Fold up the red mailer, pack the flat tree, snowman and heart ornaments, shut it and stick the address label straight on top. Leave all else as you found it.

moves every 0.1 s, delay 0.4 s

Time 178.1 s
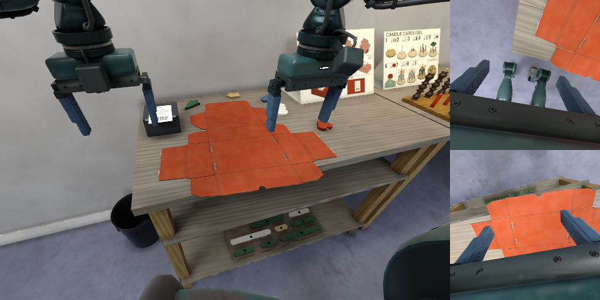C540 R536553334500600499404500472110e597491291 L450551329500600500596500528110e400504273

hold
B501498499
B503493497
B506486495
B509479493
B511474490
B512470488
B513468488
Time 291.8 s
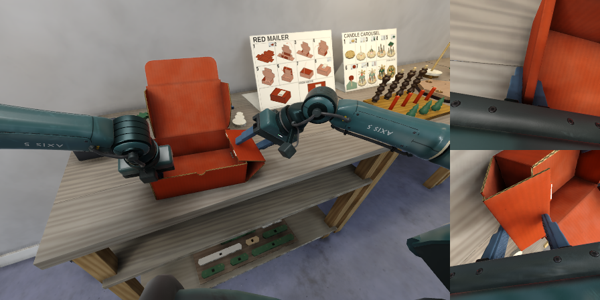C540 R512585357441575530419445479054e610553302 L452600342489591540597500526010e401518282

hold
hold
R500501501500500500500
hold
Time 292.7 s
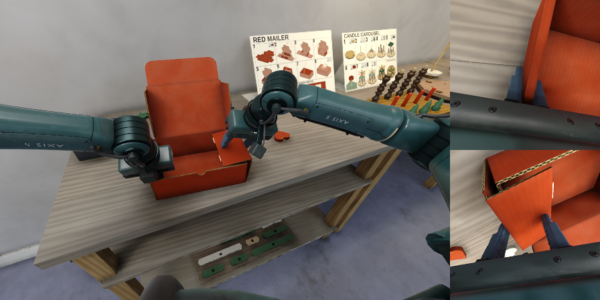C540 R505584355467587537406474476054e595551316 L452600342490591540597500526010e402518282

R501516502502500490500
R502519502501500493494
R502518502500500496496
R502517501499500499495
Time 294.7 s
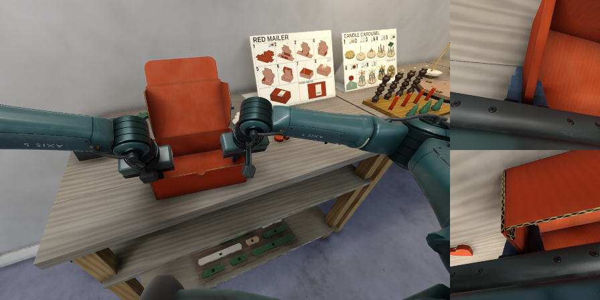C540 R508596356489590543403500475010e587553320 L452600342490591540597499526010e401518282

hold
hold
R499502501
R499507501
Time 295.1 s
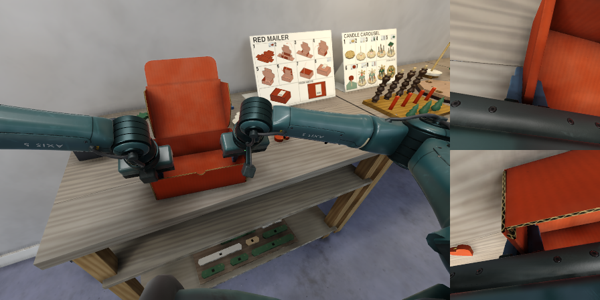C540 R508596356490590543403501475009e587553320 L452600342490591540597499526010e401518282

R499513501
R498518500
R499523500
R499523500498500500500
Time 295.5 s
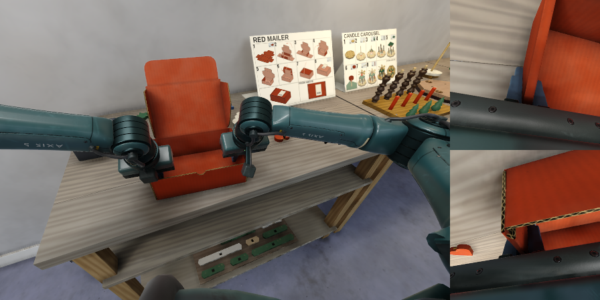C540 R508596356489590543403501475010e587553320 L452600342490591540597499526010e401518282

R499523500
hold
hold
hold
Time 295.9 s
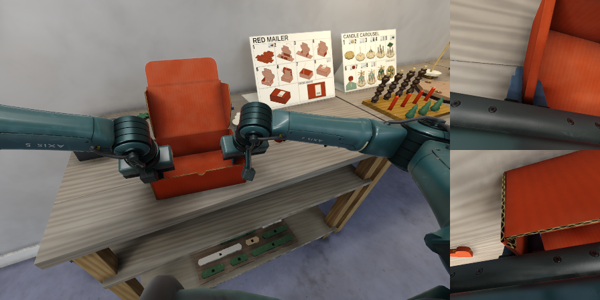C540 R508598357489589545403500475010e588554320 L452600342490591540597499526010e401518282

hold
hold
hold
hold
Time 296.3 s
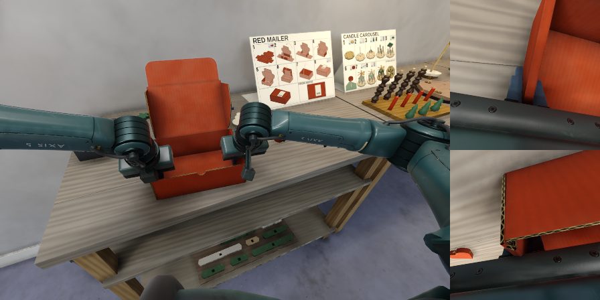C539 R508599357489589544403500476010e587554320 L452600342490591540597499526010e402518283

hold
hold
hold
R499507500
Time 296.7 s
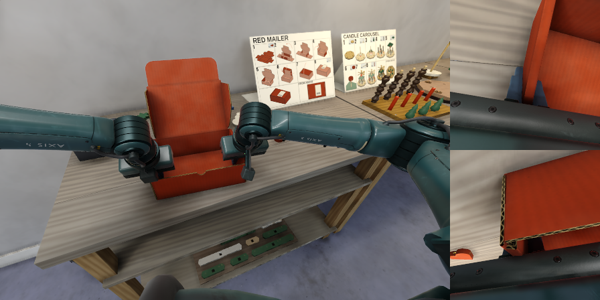C539 R508599357490590543403500476010e587554320 L452600342490591540597499526010e401518283

R499497500
R499493500
R499493501
hold
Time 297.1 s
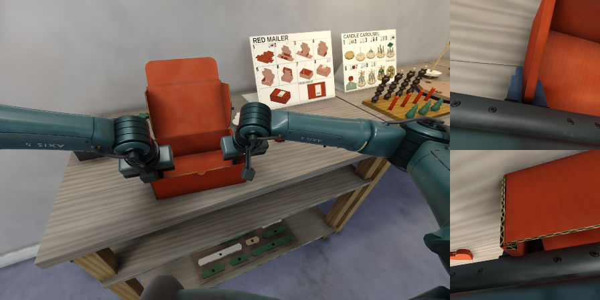C539 R508599357489590543403500476010e587554320 L452600342490591540597499526010e401518282

R499498501
R499504501
R500511501
R500516501
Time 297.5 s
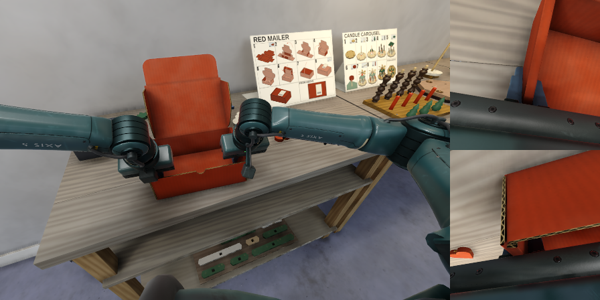C540 R508598356490590542403501476010e587553320 L452599342491591540597499526010e401518281

R500516501
R500519500
R500521500
R500522500
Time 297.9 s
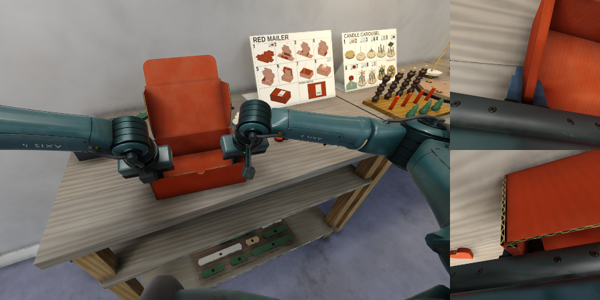C540 R508599356490590542403500476010e587554319 L452600342490591540597499526010e401518282

hold
hold
R500502502 L500502502499500500500
hold
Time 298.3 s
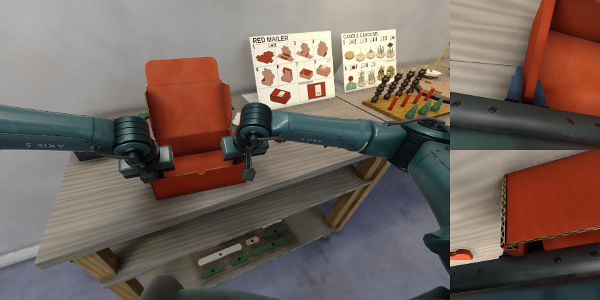C539 R508599357489590543403500475010e588555320 L452600342490591540597499526010e402518282

R499502503
hold
R500500500500500500500 L500500500500500500500
hold
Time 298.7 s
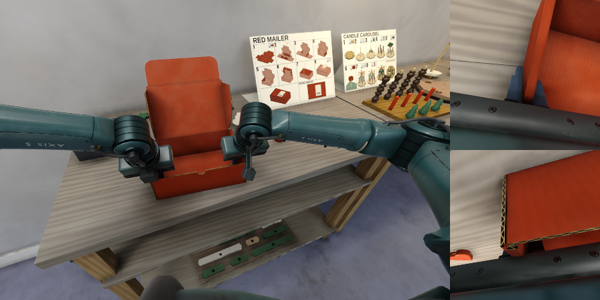C540 R508599356490590541403500475010e588554319 L452600342490592538597500526010e402518282

hold
hold
hold
R500501500500500500505 L500501500500500500506
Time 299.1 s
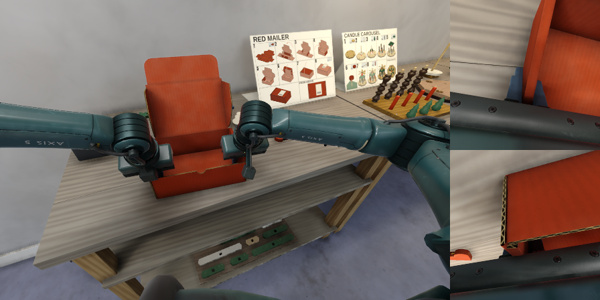C540 R508599356489590541403500475010e588554319 L452600342490592538597500526010e402518281

hold
L500501500
hold
R500508500501500500500 L500505500
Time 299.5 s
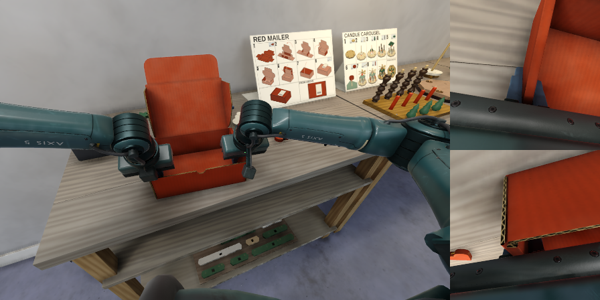C540 R508599356489590541403500475009e588554319 L452599342490592539597500526009e402518281

R501519499 L500512500502499501500
R502525497501501500500 L500516499503499501500
R503526497 L500519498
L499520498
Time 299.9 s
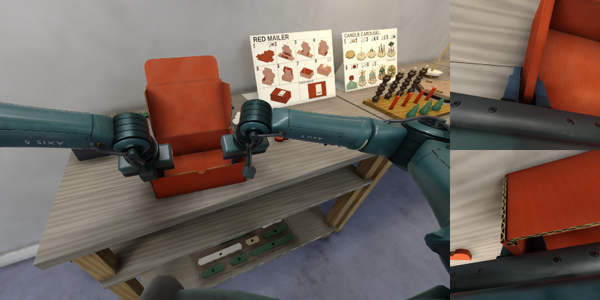C540 R508599356489590541403500475014e588554319 L452599342490592539597499526015e402518281

R502526499
hold
hold
hold
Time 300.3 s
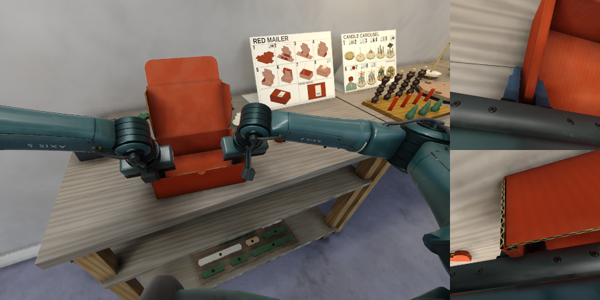C539 R508600357488590542403499475014e588555320 L452600343490591541597498526015e402519283

R503512499 L499521499
R503502499504500499516 L499523500
R501500501 L498524499
R500501502
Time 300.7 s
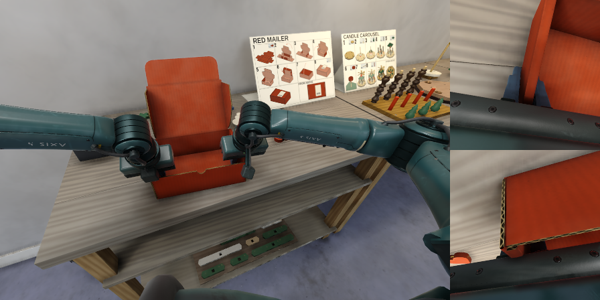C539 R508600357489591540403499475014e587555320 L452600343491592539596498526015e402519283

hold
R500502502
hold
R500498500 L498521499
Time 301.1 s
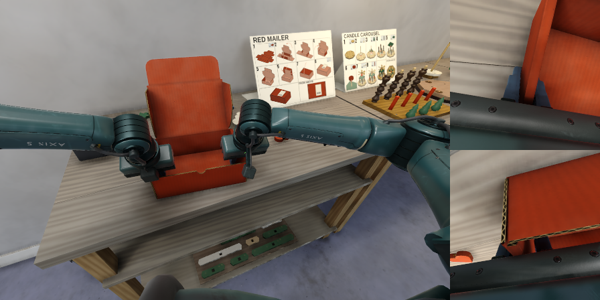C540 R508599356490591540403500475028e587554320 L453600343492592539597498526015e401519282

R502481495 L498510499
R504462493501500501540 L498499499503499503515
R508454497500500500540 L498495500
R514457507499501500540 L499495501
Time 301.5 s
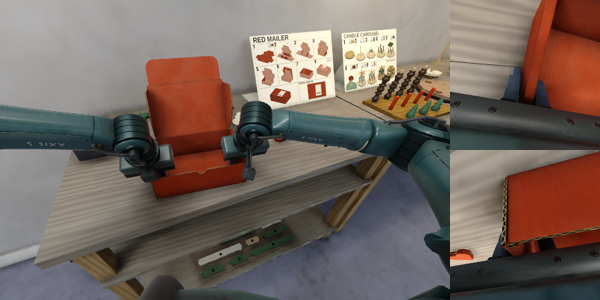C540 R508599356490590542403500475030e588554320 L453600343492592539597498526015e401519282

R523476530498502500533
R529495550497502499500
R526505561497502499500
R517506563497502499500
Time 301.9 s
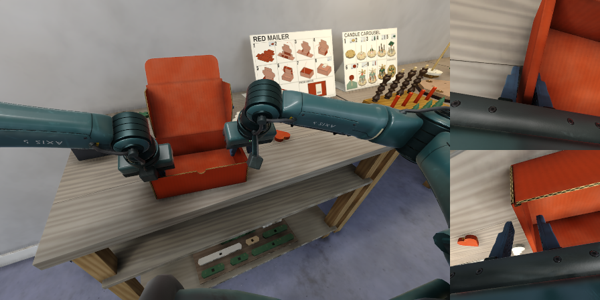C540 R510585353489590543403500475042e590548319 L452599342490592539597499526024e401518281

R502507562497501499500
R489507559498501499500
R484505550499502499500
R483504542499502499500
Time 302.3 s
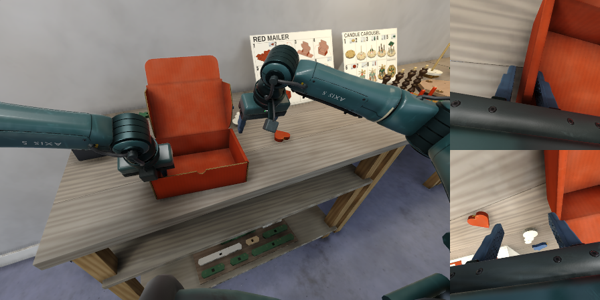C540 R521579372491592539402500478075e592545318 L452598342489591541596500526030e401517281

R484504538
R486503530500500500500
R492502515
hold
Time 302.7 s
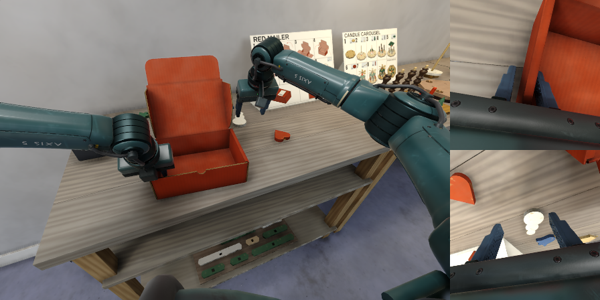C540 R519581398493593535402499481075e575544325 L452598342489591541596500526030e402517281

R500501501
hold
hold
hold
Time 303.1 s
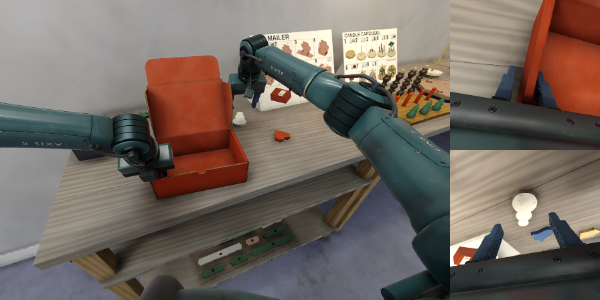C540 R514582410493594533402499481075e558541328 L452598342489591541596500526030e402517281

hold
R500500499
hold
hold
hold
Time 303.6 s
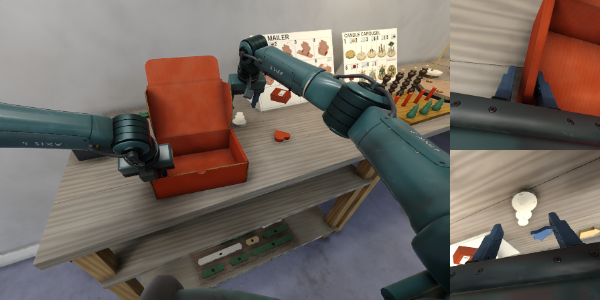C540 R514582410493594534402500481075e557541328 L452598342489591541596500526030e402517281

R498515503500501500500
R497530505500502500500
R497535506
R498531506500501500500
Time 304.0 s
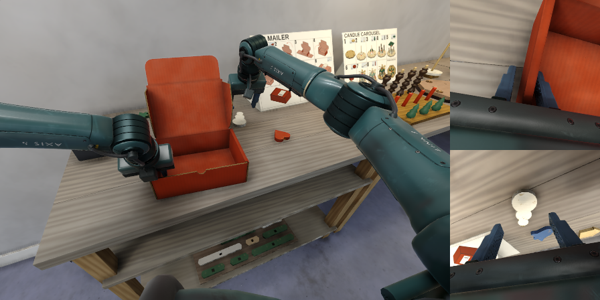C540 R514582410493594534402500481075e558541328 L452598342489591541596500526030e402517281

R498524504
R499517503
R500509501
hold
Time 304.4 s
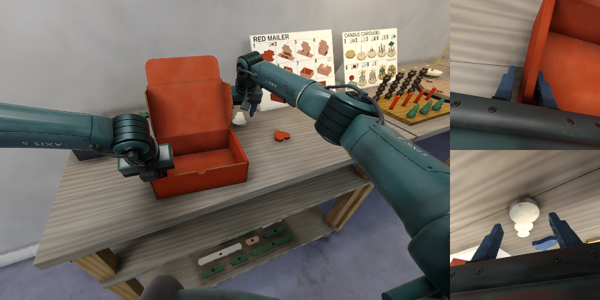C540 R513594412494594534401500483075e555545328 L452598342489591541596500526030e402517281

hold
R501500500500500500482
hold
R500500500
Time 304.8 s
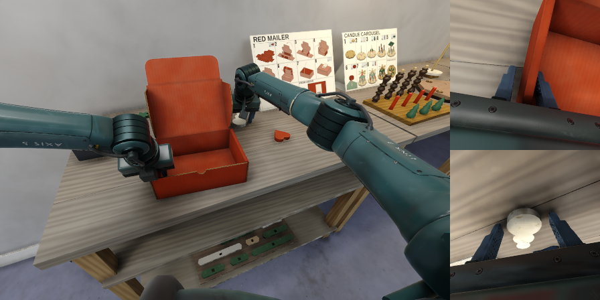C540 R512601413494594534401500484075e552549328 L452598342489591541596500526030e402517281

hold
R500500500500500500491
hold
R500499500
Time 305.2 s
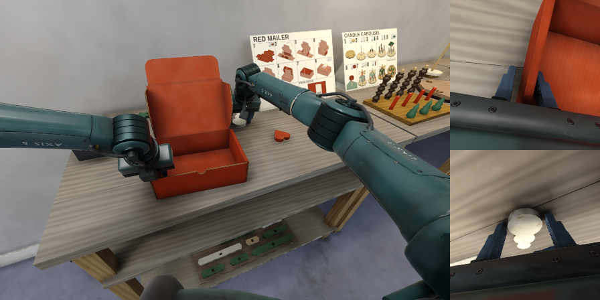C540 R513601413494594534401500484060e552549328 L452598342489591541596500526030e402517281

hold
R500498501500500500494
R500495500
R500489499
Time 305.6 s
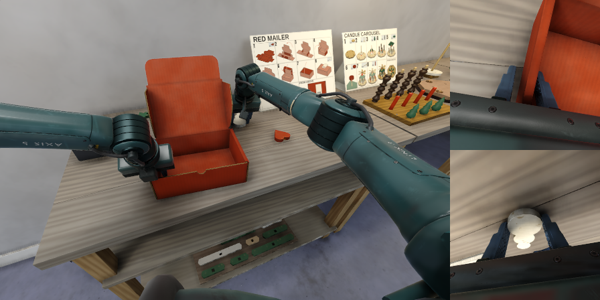C540 R513601413494594534401500484052e552549328 L452598342489591541596500526030e402517281

R500480498
R500471497
R500467496
R501469496
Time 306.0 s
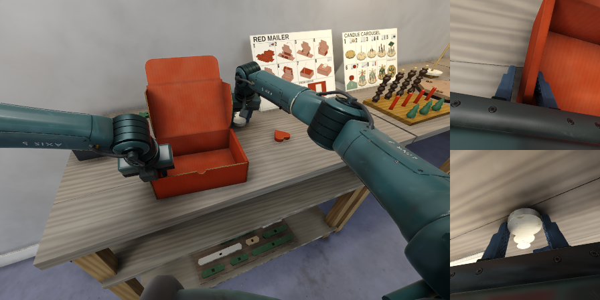C540 R513599413494594534401500484052e552548328 L452598342489591541596500526030e402517281

R501481498
hold
hold
hold
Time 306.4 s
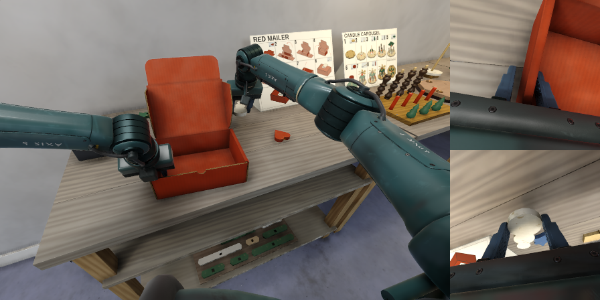C540 R513586412494594534401500484052e554543329 L452598342489591541596500526030e402517281

R507497485 L502487496
R514493470 L503474493
R518492464500499500500 L503469492
R519491457 L502464490
R522490447499499500500 L500458486500500500540e495476483
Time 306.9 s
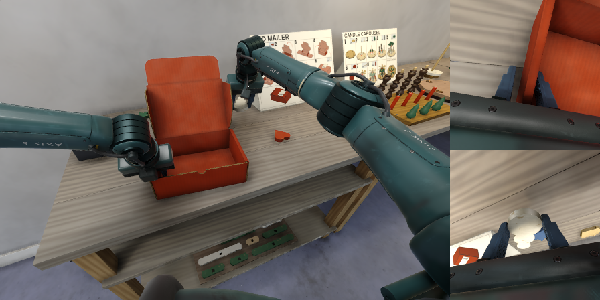C540 R513583411494594534401500484052e555541329 L452598342489591541596500526030e402517281

R519490438499498500500 L490461475498500500540e485478474
R511493435499498500500 L474473463496500499540e471488464
R501496434499498500500 L462487457494500498536e462498457
R493498434 L457496455494500498500e460506453
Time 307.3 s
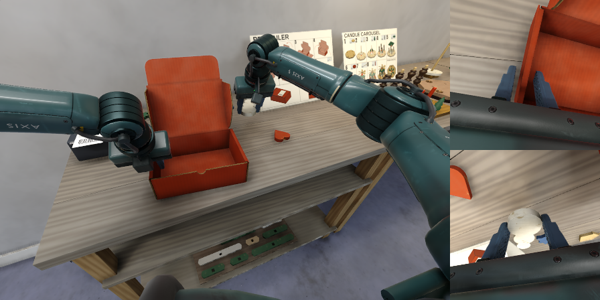C540 R520580396494594535402500483052e576542325 L453585338489591541596500526030e400510277

R482499439499499500500 L455500453493499499500e461512449
R470499446499498500500 L454501453493499499500e465518445
R455499464499498500500 L454501454493500499500e468524441
R442498486499498500500 L454501453493500499500e473530439
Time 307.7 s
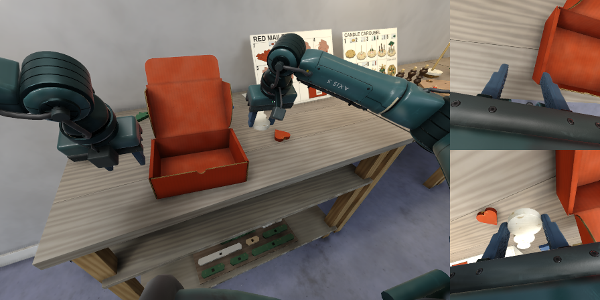C540 R525576369493594535402500480052e594543317 L444572324491593537596499526058e389504262

R444506501 L454501453493500499500e480534438
R455520505500499500500 L454501453493499499500
R474531506 L456501453493499499500
R489536506 L455501453493500499500
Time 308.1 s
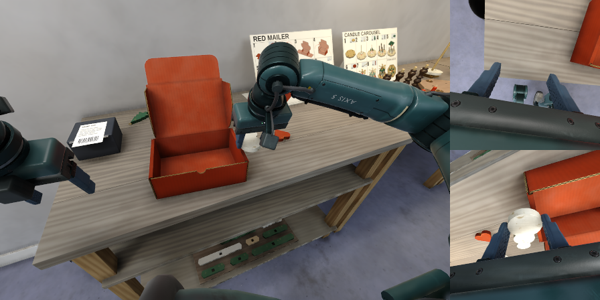C540 R512575346492594534403500478052e589542320 L424571303493596528596499527076e372512237

R496537505 L454500453493500499500
R499534503e502520497 L454500453493499499500
R500526502 L468501466495499499500
R500516501500499500510 L487501486497500500500
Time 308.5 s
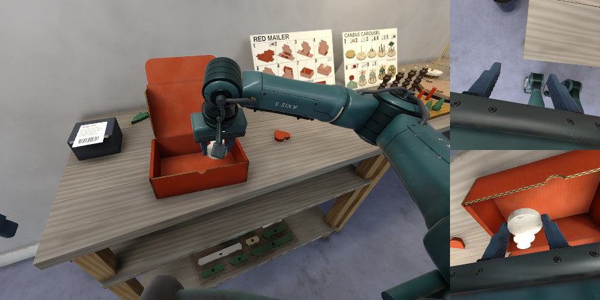C540 R493583347492594533403501476052e571545326 L404572283495598519596499527076e366530210

R500508501500499500509
L499501500
R501501500
hold
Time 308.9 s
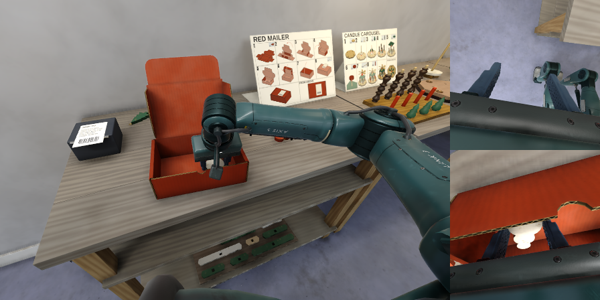C540 R492598349492594533403500476052e571553325 L387572264498599512596499527076e370550193

hold
hold
hold
hold
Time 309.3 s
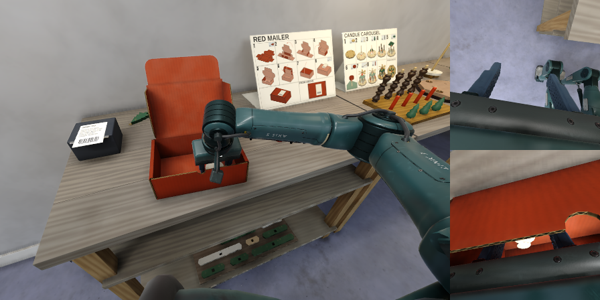C540 R492600349492594533403500475061e571554325 L386572263498599510596500527076e370550193

R500499500 L499499501
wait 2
R501480496
R503461492
R507454493
R513457499500501500513
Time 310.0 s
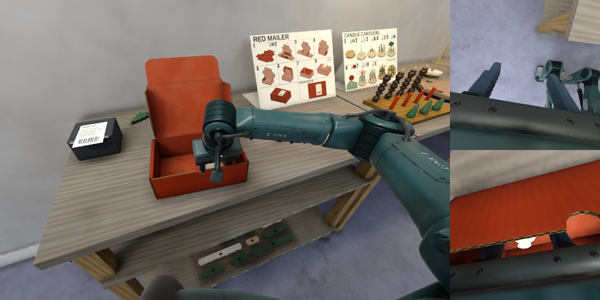C540 R492600349492594533403500475061e571554325 L386572264498599510596500527076e370549193

R527468514498505500500
R541479528496510500500
R548489536495511500500
R549495539495511500500
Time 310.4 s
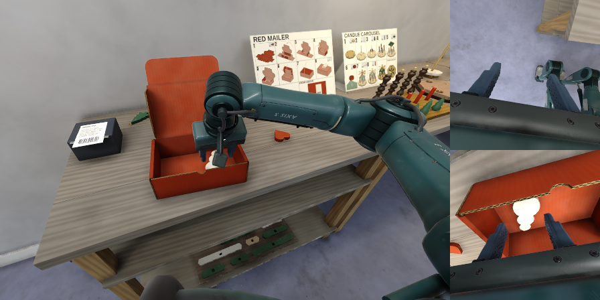C540 R494584347492594533403500475062e572547326 L386572264498599510596500527076e370549193

R550500540495511499500
R550503539496511499500
R550507537496510500500
R551512536496510500500
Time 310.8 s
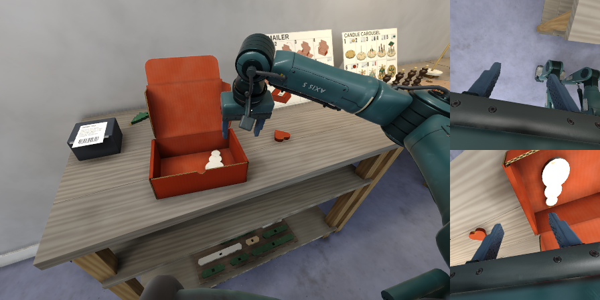C540 R512575359496596528401499489074e583542323 L386572264498599510596500527076e370549193

R551515537496511499500
R547514534497510499500
R528509520498506500500
R509503506
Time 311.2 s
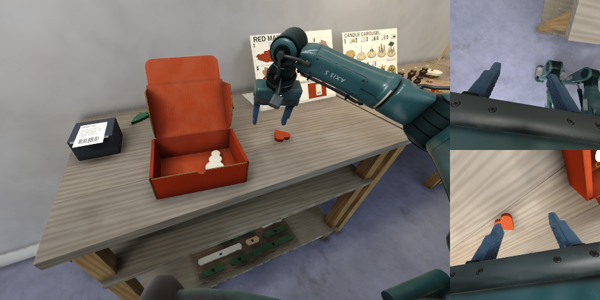C540 R535578376500598521400499505074e590542319 L386572264498599510596500527076e370549193

hold
R499500500501500499500
hold
R499503500
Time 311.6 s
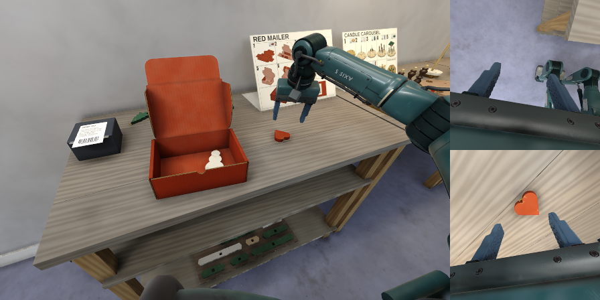C540 R551582388502599517401499517074e592543318 L386572264497599510596500527076e370549193

R499515502
R499529504
R499534505
R500532505
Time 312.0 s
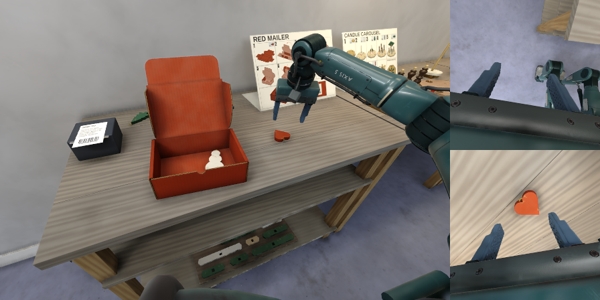C540 R550582388503598517401500517074e592543318 L386572264497599510596500527076e370549193

R500525503
R500518502
R500509501
hold
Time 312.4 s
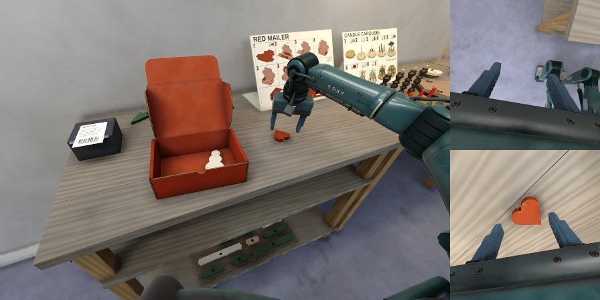C540 R550594389503598517401500517074e591547318 L386572264497599510596500527076e370549193

hold
R500499500500500500482
hold
hold
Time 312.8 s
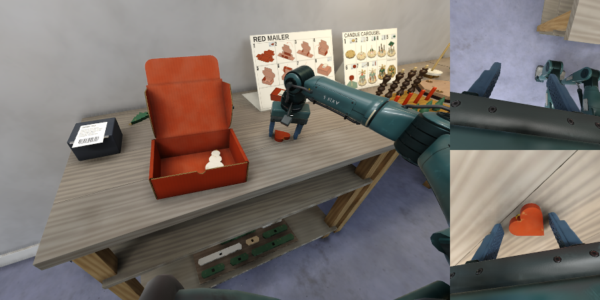C540 R550601390503598517401500517074e590550318 L386572264497599510596500527076e370549193

hold
R500500500500500500491
hold
R500499500
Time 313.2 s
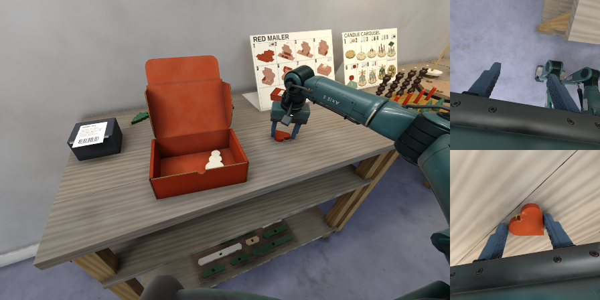C540 R550601390503598517401500517056e590550318 L386572264497599510596500527076e370549193

R500494500
R500488499500500500494
R500479499
R499471498
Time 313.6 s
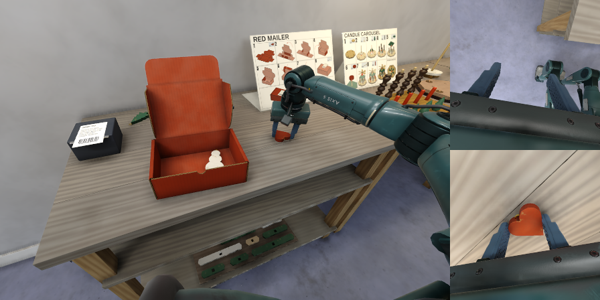C540 R550601390503598517401500517052e590550318 L386572264497599510596500527076e370549193

R499467498
R500468498
R500481499
R500494500
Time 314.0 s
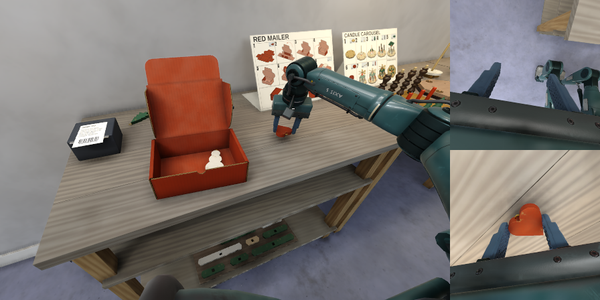C540 R550594390503598518401500517052e591548318 L386572264497599510596500527076e370549193

R500500500
hold
R496500497500499500500
R479495481500496500500
